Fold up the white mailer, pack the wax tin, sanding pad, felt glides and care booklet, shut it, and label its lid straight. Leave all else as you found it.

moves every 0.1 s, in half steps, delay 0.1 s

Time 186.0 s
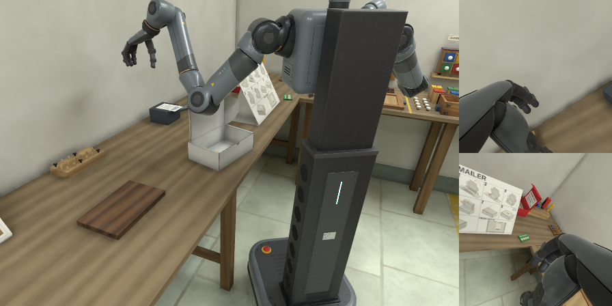C528 R640564626500600500466500594043t517517624i526576625m506577625r485578621e685579553 L417564557498600502594503467073t516498624i528409625m506409625r483408621e479585505

B501500484
B501500484
B501500485
B501500486
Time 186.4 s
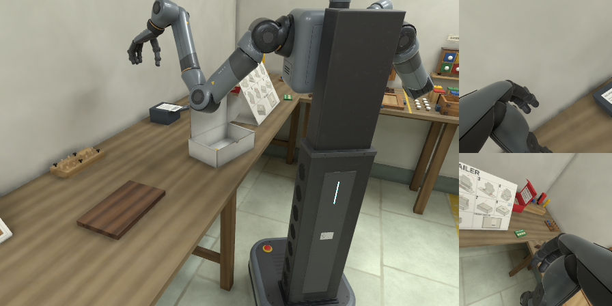C528 R646564624500600500470500596043t517517624i526576625m506577625r485578621e687579548 L420564566498600503593503462073t516498624i528409625m506409625r483408621e480585510

B501500488
B501500490
B500500493
B500500495
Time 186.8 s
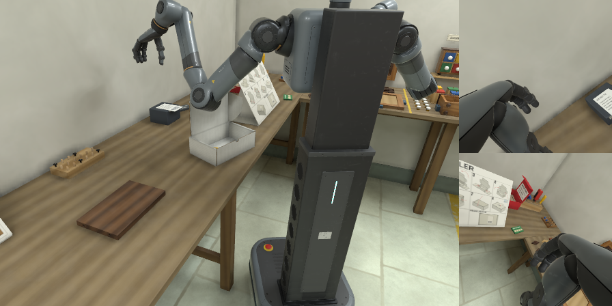C528 R651564622500600500474500597043t517517624i526576625m506577625r485578621e689579545 L422564572498600503591502459073t516498624i528409625m506409625r483408621e480585515

hold
B500500499
B500500497
B501500494
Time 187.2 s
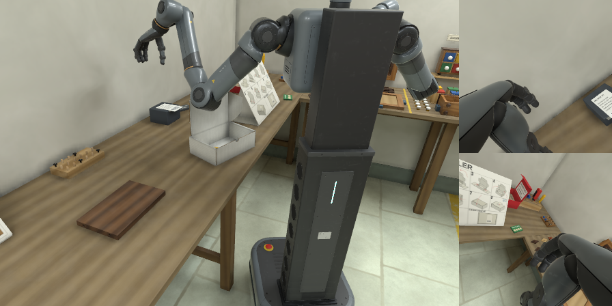C528 R652564621500600500475500597043t517517624i526576625m506577625r485578621e689579544 L423564573498600503591502458073t516498624i528409625m506409625r483408621e480585516

B501500491
B501500489
B501500487
B501500486
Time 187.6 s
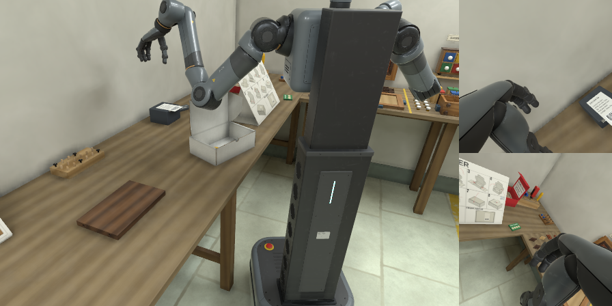C528 R655564620500600500477500597043t517517624i526576625m506577625r485578621e690579541 L425564578499600503590502456073t516498624i528409625m506409625r483408621e481585519

B501500484
B501500483
B501500483
B501500484
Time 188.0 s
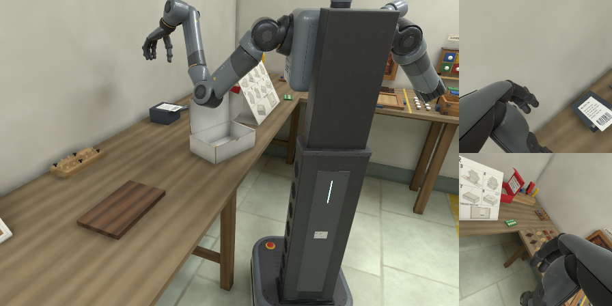C528 R661564617500600500482500598043t517517624i526576625m506577625r485578621e692579537 L429564586499600503587502452073t516498624i528409625m506409625r483408621e482585524

B501500485
B501500485
B501500487
B501500489
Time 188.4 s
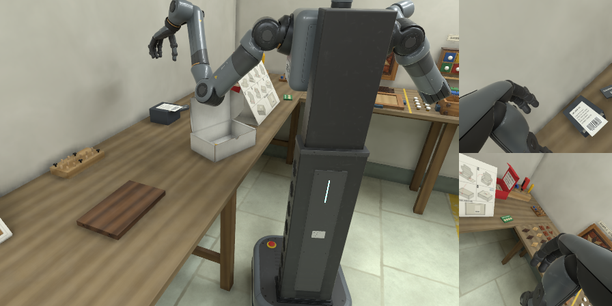C528 R666564614500600500487500599043t517517624i526576625m506577625r485578621e694579532 L433564594499600503585502448073t516498624i528409625m506409625r483408621e483585529

B501500491
B500500493
B500500495
hold
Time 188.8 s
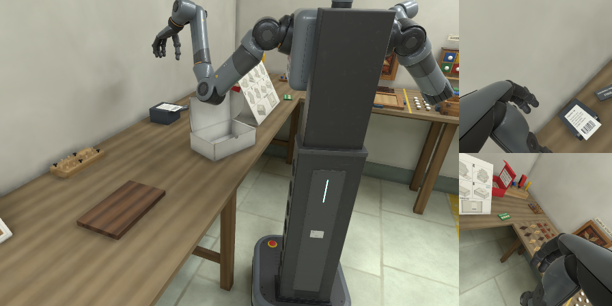C528 R669564612500600500489500599043t517517624i526576625m506577625r485578621e695579529 L436564598499600503584502445073t516498624i528409625m506409625r483408621e484585533

B500500499
B500500497
B500500494
B501500491
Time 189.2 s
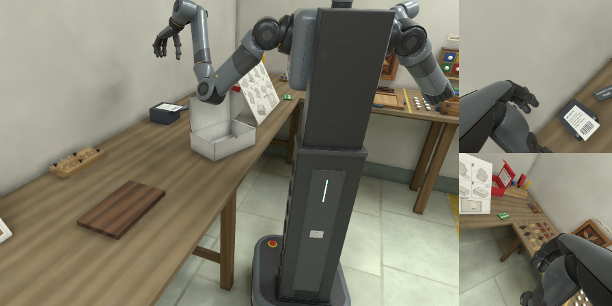C528 R670564611500600500490500600043t517517624i526576625m506577625r485578621e695579529 L436564599499600503583502445073t516498624i528409625m506409625r483408621e484585533

B501500489
B501500487
B501500485
B501500484
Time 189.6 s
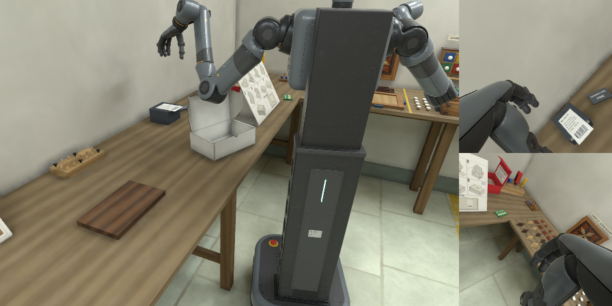C528 R674564608500600500494500600043t517517624i526576625m506577625r485578621e696579525 L440564605499600503581502442073t516498624i528409625m506409625r483408621e485585537

B501500484
B501500484
B501500484
B501500484
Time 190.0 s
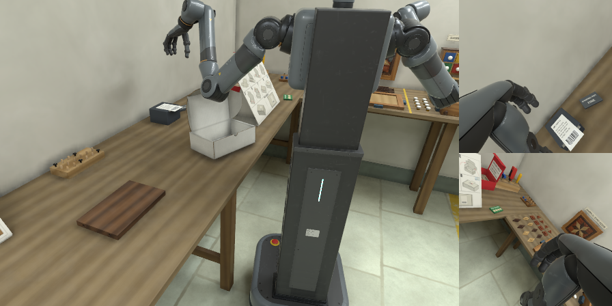C528 R679564604500600500498500600043t517517624i526576625m506577625r485578621e697579520 L445564612499600503578502438073t516498624i528409625m506409625r483408621e487585542

B501500484
B501500485
B501500487
B501500489
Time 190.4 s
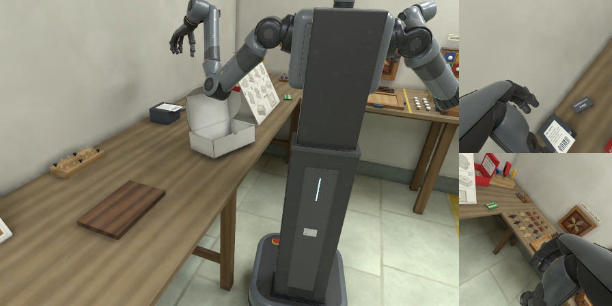C528 R684564600500600500503500600043t517517624i526576625m506577625r485578621e698579515 L451564619499600503575503434073t516498624i528409625m506409625r483408621e489585547

B501500491
B500500493
B500500496
hold
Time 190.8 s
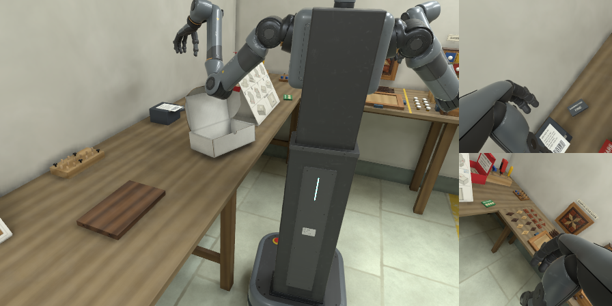C528 R687564598500600500506500600043t517517624i526576625m506577625r485578621e698579512 L454564623499600503574502432073t516498624i528409625m506409625r483408621e491585550

B501500498
B501500494
B501500490
B500500486
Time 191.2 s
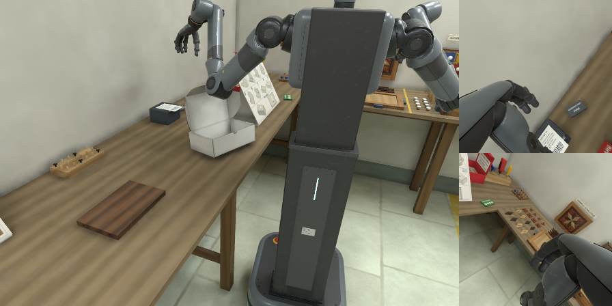C528 R688564597500600500507500600043t517517624i526576625m506577625r485578621e699579512 L455564625499600503573502431073t516498624i528409625m506409625r483408621e491585552

B500500485
B501500485
B501500488
B501500492
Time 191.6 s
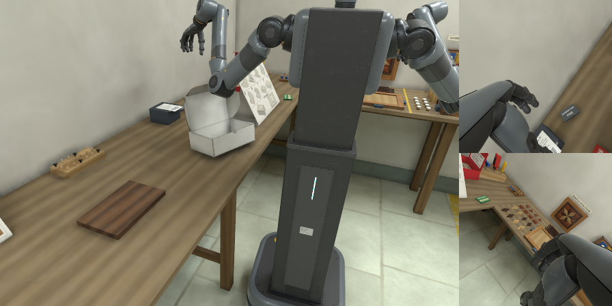C528 R691564593500600500511500599043t517517624i526576625m506577625r485578621e699579507 L461564630499600503570503429073t516498624i528409625m506409625r483408621e494585556

B500500496
hold
hold
hold
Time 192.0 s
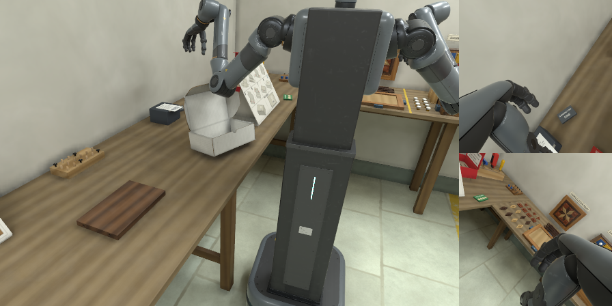C528 R693564591500600500513500599043t517517624i526576625m506577625r485578621e699579505 L463564632499600503569502427073t516498624i528409625m506409625r483408621e495585558

hold
L527500538
L553500572
L562500587
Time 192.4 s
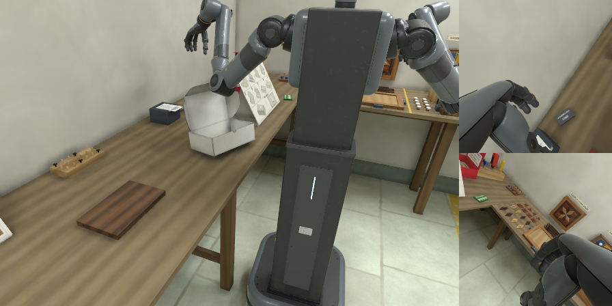C528 R693564591500600500512500599043t517517624i526576625m506577625r485578621e699579505 L465564635500600503569502428073t516498624i528409625m506409625r483408621e495584559

L556500590
L535500593
L509500591
L477500575
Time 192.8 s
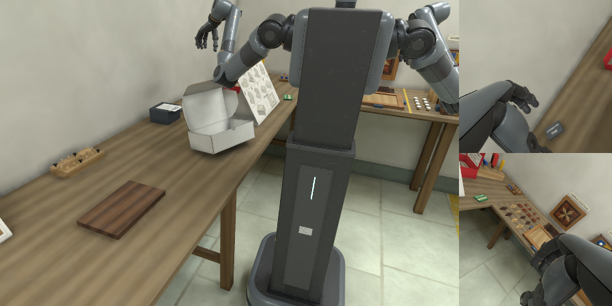C528 R693564592500600500513500599043t517517624i526576625m506577625r485578621e699579505 L476564655499600502569502428073t516498624i528409625m506409625r483408621e497580572

L448500554
L422502528e477470506
L405508507e471476492
L408522497
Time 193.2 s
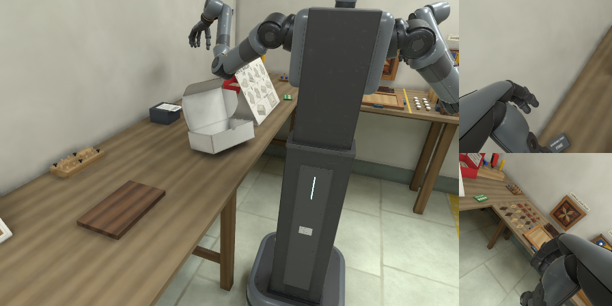C528 R693564592500600500513500599043t517517624i526576625m506577625r485578621e699579505 L463564668500600502569502428073t516498624i528409625m506409625r483408621e495572579

L422540498
L446564502
R502500500 L464584503
L472598502
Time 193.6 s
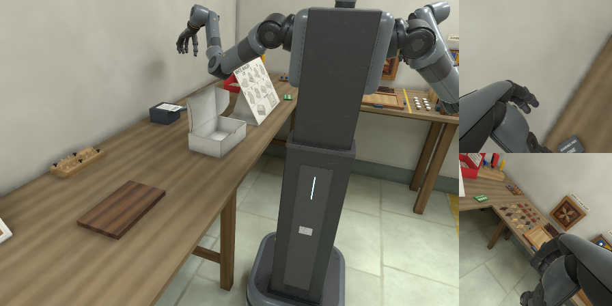C528 R693564592500600500512500599043t517517624i526576625m506577625r485578621e699579505 L449575668500600503569502428073t516498624i528409625m506409625r483408621e492571576

L476602502
L478604502
L478604502
L480604503
